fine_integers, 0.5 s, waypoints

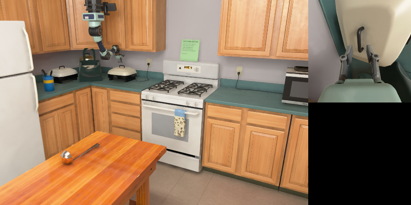R 589 102 1158, 44 0 -90, -90 0 -44, 38. Base. Camera -2192 -1902 1661, 84 45 -30, 47 -88 0
58935,10204,115766,-19650,19746,-4581,3804,0,0,0

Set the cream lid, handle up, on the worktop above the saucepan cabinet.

61058,10409,111548,-19656,19646,-4656,3806,1,24,0
